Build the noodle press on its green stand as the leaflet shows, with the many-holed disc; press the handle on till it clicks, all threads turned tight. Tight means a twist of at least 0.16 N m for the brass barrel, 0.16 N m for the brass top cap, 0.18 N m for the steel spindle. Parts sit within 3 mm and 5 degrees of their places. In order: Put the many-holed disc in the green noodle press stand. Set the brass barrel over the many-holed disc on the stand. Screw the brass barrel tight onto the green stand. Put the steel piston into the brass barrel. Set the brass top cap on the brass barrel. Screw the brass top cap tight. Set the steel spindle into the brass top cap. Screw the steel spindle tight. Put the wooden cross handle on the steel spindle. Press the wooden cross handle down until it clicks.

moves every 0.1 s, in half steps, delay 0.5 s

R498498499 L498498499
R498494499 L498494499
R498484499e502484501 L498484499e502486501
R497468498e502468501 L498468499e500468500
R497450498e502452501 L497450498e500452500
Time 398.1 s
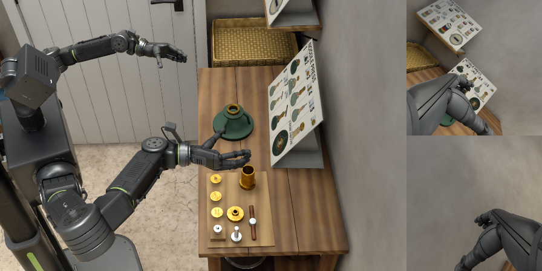C550 R509741448580504559560498420081t513490603i518589604m503590605r489590602l476588586e428725376 L461783575556514418419490442081t513510603i518411604m503411605r489410602l476412586e346799598

R497436498e497444500 L497436498e502444501
R497434498e497444500 L497434498e503444502
R498440499e499444502 L498438499e503446502
R498446499e502446501 L498446499e503450500
R498448499e502446501 L498446499e501448498
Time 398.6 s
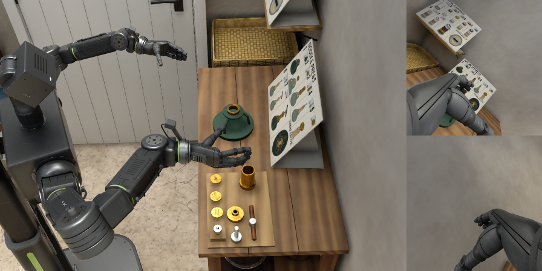C550 R509736448580504559560498420081t513490603i518589604m503590605r489590602l476588586e428721376 L461778575556514418419489442081t513510603i518411604m503411605r489410602l476412586e346794598

R497446498e502446501 L498446499e500448500
R497444498e502446501 L497446498e500446500
R497446498e502446501 L497446498e500448500
R498450499e503448502 L496450499e501450498
R498462499e506452502 L497460500e500456497
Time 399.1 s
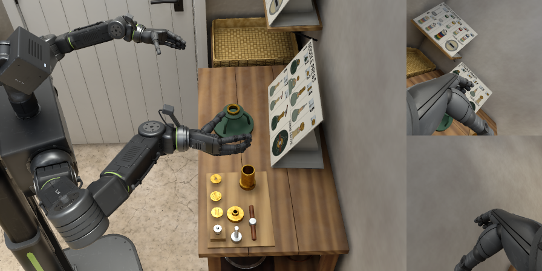C550 R509722448580504560560498420081t513490603i518589604m503590605r489590602l476588586e428709376 L461764575556515418419490442081t513510603i518411604m503411605r489410602l476412586e347783598

R498476499e506468502 Le500472497
L498490499
hold
hold
R497498498
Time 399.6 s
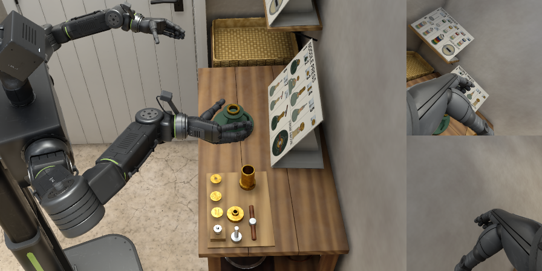C550 R509713448580504559560498420081t513490603i518589604m503590605r489590602l476588586e428698376 L461755575556515418419490442081t513510603i518411604m503411605r489410602l476412586e346772598

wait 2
B503496491
B510488475
B517479456
B522472443
B524468435
B524468435
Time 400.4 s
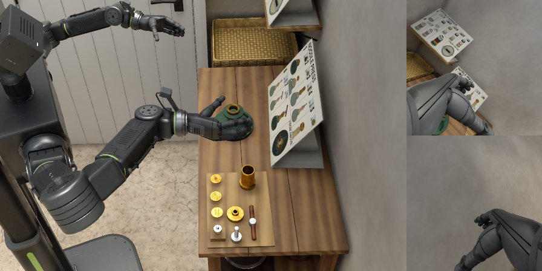C550 R509712448580504559559498420081t513490603i518589604m503590605r489590602l476588586e428696376 L461754575556515418419490443081t513510603i518411604m503411605r489410602l476412586e347770598

B521473443
B516480457
B509489476
hold
hold
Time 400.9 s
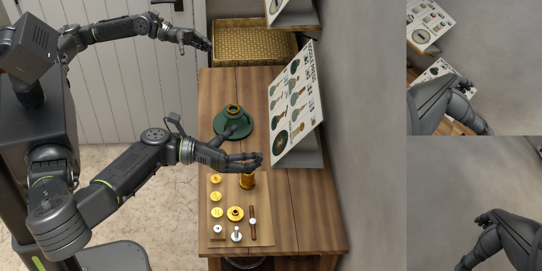C550 R516712413590504544544498410081t513490603i518589604m503590605r489590602l476588586e422696354 L492754546541515410410489458081t513510603i518411604m503411605r489410602l476412586e386770588

hold
hold
hold
hold
hold
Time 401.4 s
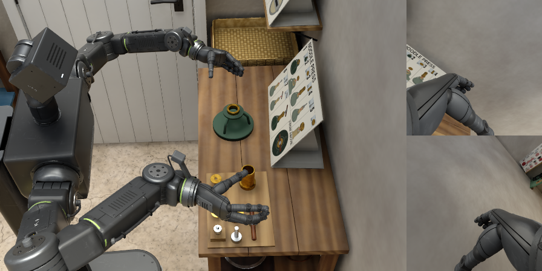C550 R515711392594504535535498406081t513490603i518589604m503590605r489590602l476588586e418696346 L505753528531515406406490467081t513510603i518411604m503411605r489410602l476412586e401770582

hold
hold
hold
hold
hold
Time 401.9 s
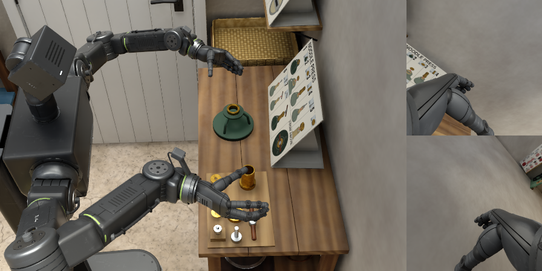C550 R516712392594504535535498406081t513490603i518589604m503590605r489590602l476588586e419696346 L506754528531515406406489467081t513510603i518411604m503411605r489410602l476412586e401770582

hold
Li499500500m500507500r500502500
Li497500500m500525495r500521501l501508504
Li496500500m501545478r501546487l503534504
Li496500500m502544461r502551465l506553486
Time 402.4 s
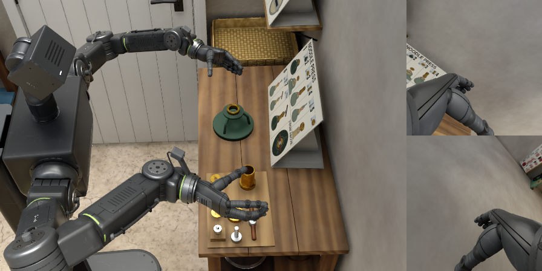C550 R516712393594504535535498406081t513490603i518589604m503590605r489590602l476588586e419696346 L505754528531515406406489467081t513510603i518411604m503411605r489410602l476412586e401770582

Lm501527463r502535454l505545465
Lm500509478l503523463
Lm501502492r501502488l500503477
Lr500500498l500499491
L497498498r500500498
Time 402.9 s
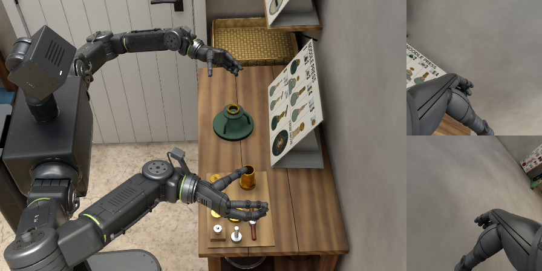C550 R516712393594504535535498406081t513490603i518589604m503590605r489590602l476588586e419696346 L505754528531515406406490467069t513510603i515411604m504446593r490444598l478433592e401770582

L494500488504502498500r500499497l501500498
L491502474508506499500r500500498l500500499
L486506451517510497500r500500499l500500499
L483514431525514496500
L481532423533518494500
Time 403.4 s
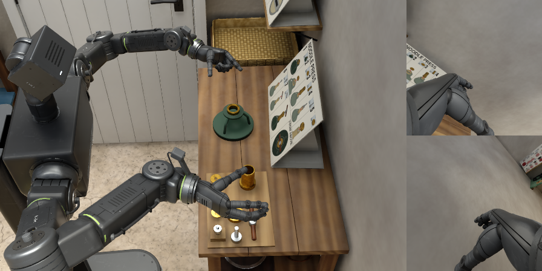C550 R516712393594504535535498406081t513490603i518589604m503590605r489590602l476588586e419696346 L505754528531515406406490467060t513511603i513412604m505464563r492467558l482467552e401770582

L482552428539522493500t500497501i500503501
L485576445540522492500t500492501i500508498
L491596461542524493500t500489497i500512493
L492608473542522493500t500489493i500512489
L493612478541522495500t500489488i500504494
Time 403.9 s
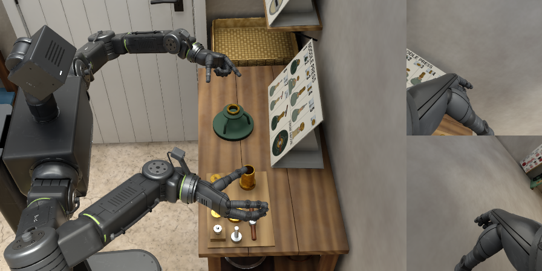C550 R516712393594504535535498406081t513490603i518589604m503590605r489590602l476588586e419696346 L503756520526524406404495472060t513511603i513412604m506464563r492467555l482467550e404770582

L495614479541522495500t500496494i500503494
L495614479539524493500t500496495i500501498
L495616479542524493500t500493500i501509498m500500499r500499499l500500499
L493616478542522493500t500498497i500501498r500499500l501500500
L493614475542522493500t500494500i500506499r500500499l500500499
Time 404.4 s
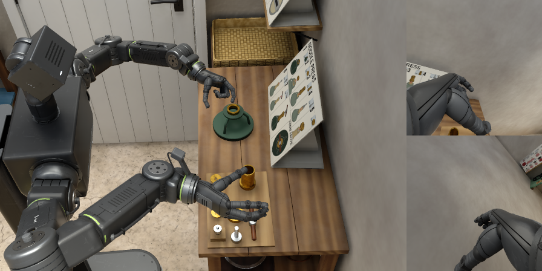C550 R516712393594504535535498406081t513490603i518589604m503590605r489590602l476588586e419696346 L501775510513550414401506488040t513498600i513427597m506464563r492467555l482467550e408774579

L492612470542522493500t500488498i501511496m500500497r500500498l500500498
L489612463542522493500t500499499i500500499m499500500r500500501l500500501
L488610457542522493500t500505498i500494500r500500501l500500501
L488610455540522492500t500509499i499490501m500500502
L488610455542522493500
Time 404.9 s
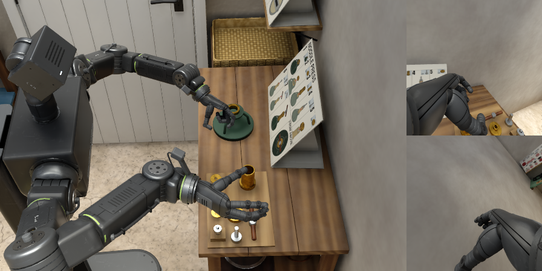C550 R516712393594504535535498406081t513490603i518589604m503590605r489590602l476588586e419696346 L500800506503573431401512508029t513490593i513432593m506464562r492466555l482467550e411781574

L486610454542522493500
L486608454542522493500
L487604456542522493500
L489594463539522493500
L492578473537520492500
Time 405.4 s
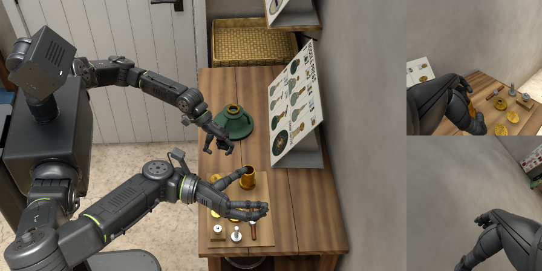C550 R516712393594504535535498406081t513490603i518589604m503590605r489590602l476588586e419696346 L498825498498590456405512528031t513490592i513430592m505464562r492466555l482467550e415789566

L496560482533518494500
L497540490526514494500
L496524495517510497500
L496512499
L497504500503502500500
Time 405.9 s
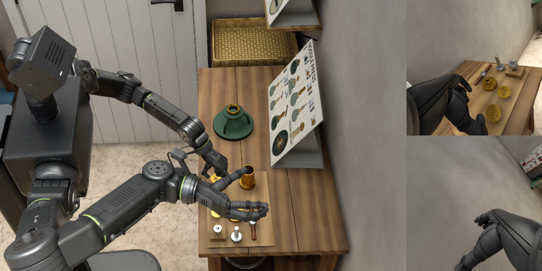C550 R516712392594504535535498406081t513490603i518589604m503590605r489590602l476588586e419696346 L496848490497599485411505546033t513492592i513429592m505464562r492466555l482467550e420797555

hold
hold
hold
hold
hold
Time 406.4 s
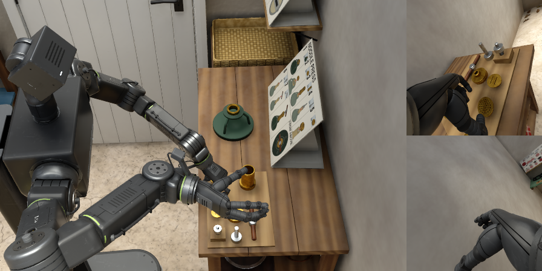C550 R516712392594504535535498406081t513490603i518589604m503590605r489590602l476588586e419696346 L496856489500600500416500554033t513492592i513429592m505464562r492466555l482467550e422799552

hold
hold
L496498502
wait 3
L498504499
L500510497
L501522498
L501530498
L500536500
L498536499
L497528500
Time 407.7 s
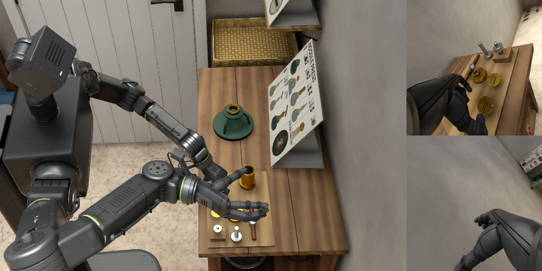C550 R516712392594504535535498406081t513490603i518589604m503590605r489590602l476588586e419696346 L495856489500600500416500554033t513492592i513429592m505464562r492466555l482467550e422799552

L499520502t500497499i500503499
L499510502t500495499i500505499
L499506502
Lt501496499i501505500
Lt501495499i501505500
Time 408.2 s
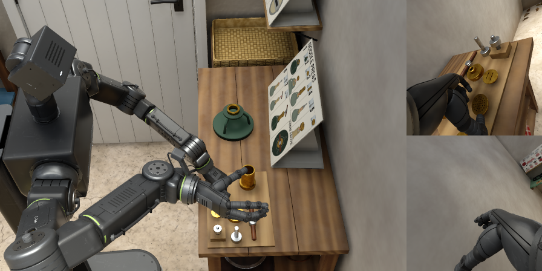C550 R516712392594504535535498406081t513490603i518589604m503590605r489590602l476588586e419696346 L496863488500600500416500554033t513492592i513429592m505464562r492466555l482467550e422801549

Li501505500
Lt500501500i500501500
Lt499498500i500503499m500500499r500500499l500500499
Lt500495499i501507498m500500497r500500497l501500498
Lt500492498i501508497
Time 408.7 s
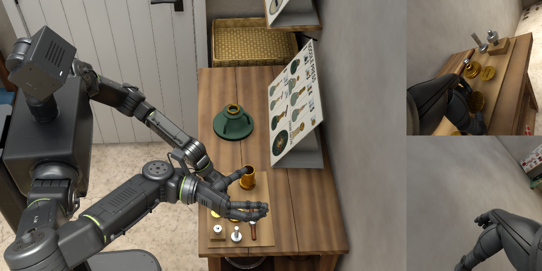C550 R516712392594504535535498406081t513490603i518589604m503590605r489590602l476588586e419696346 L496865489500600500416500554025t513487591i513435591m505464562r492466555l482467550e422801548

Lm500500497l501500498
Lt501493499i501506499m500500497r500500498l500500498
Lt501496500i501504500r500500498l500500498
Lm500500498
Li500504499r500499499l500499499
L497498500
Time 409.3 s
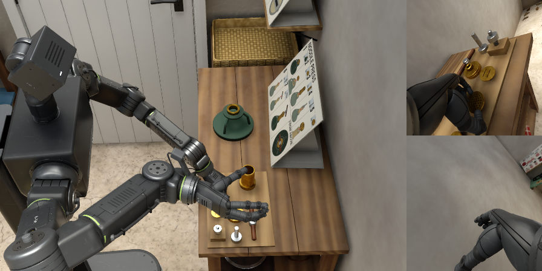C550 R516712392594504535535498406081t513490603i518589604m503590605r489590602l476588586e419696346 L496865489500600500416500554021t513485590i514438591m505463559r492466553l483467548e422801548

L497490500
L497478500500498500500
L499466504501496498500
L502454514
L505448531500496500500
L511446557500494500500
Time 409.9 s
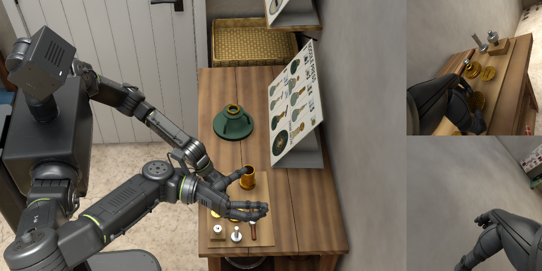C550 R516712392594504535535498406081t513490603i518589604m503590605r489590602l476588586e419696346 L496864489500600500416500554021t514484591i514438591m505463556r492466550l482466546e422801549

L517446580
L521448601500494500500t500495499i501505499
L525446613e497440567
L525446621500496500500e496436564
L526446622500496500500
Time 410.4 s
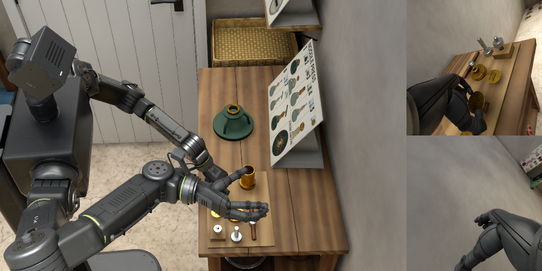C550 R516712392594504535535498406081t513490603i518589604m503590605r489590602l476588586e419696346 L497855493500600500414500551021t514484591i514438591m505463556r492466550l482466546e421798553

L526446622500494500500
L526444619500494500500
L525444621500494500500
L525446621500494500500
L525456623
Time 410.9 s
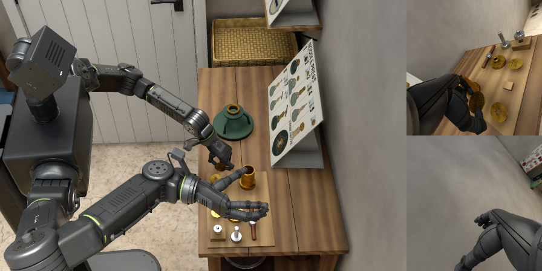C550 R516712393594504535535498406081t513490603i518589604m503590605r489590602l476588586e419696346 L502844516500600500412500548021t514484591i514438592m505463556r492466550l482466546e420786567

L527464625500494500500
L527480625t500496499i500504499m500500501
L529490626500494500500t500497499i500504499m500499500
L521502601t500499501i500503502m500500506r500501505l500501504
L513502561t500498501i500503502
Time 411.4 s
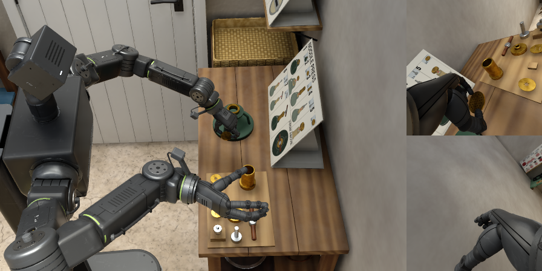C550 R516712393594504535535498406081t513490603i518589604m503590605r489590602l476588586e419696346 L507834539500600500411500545020t514484591i514439592m505463556r492466550l482466546e418776575

L503502524t500497501i500503501l500501504
Lt501496500i501505500
Lt501496500i501505500
L498498499500500500500t501497500i501505500
Lt500497500i500505500
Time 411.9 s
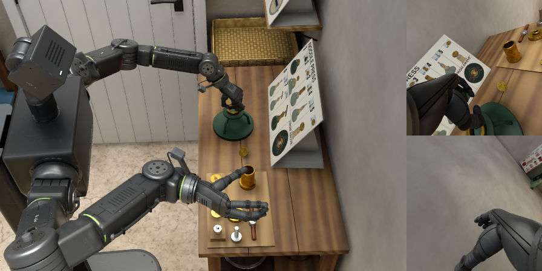C550 R516712393594504535535498406081t513490603i518589604m503590605r489590602l476588586e419696346 L513831564500600499409500542010t514478590i515446591m505463559r492466553l482467548e421773575

Li500505500
Lt500497500i501505500
Lt500496500
L500500490500498500500t500496500i500502499
L503502478500496500500t500495500
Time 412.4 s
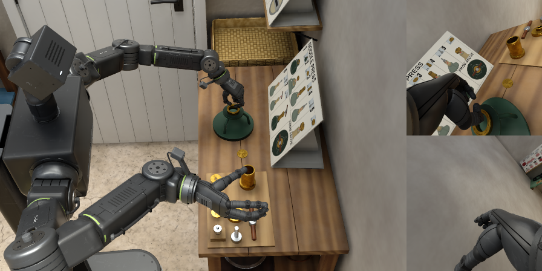C550 R516712393594504535535498406081t513490603i518589604m503590605r489590602l476588586e419696346 L514831566500600500409500542002t515473591i516452592m505464562r492467555l482467550e421773575

L511514454500492500500t500495500
L519528432500488500500t500499500i500497500
L524550414501482498500t500506499i499492500
L527568406501480498500t500512499i499487500
L526582408501478498500t499516500i498483500
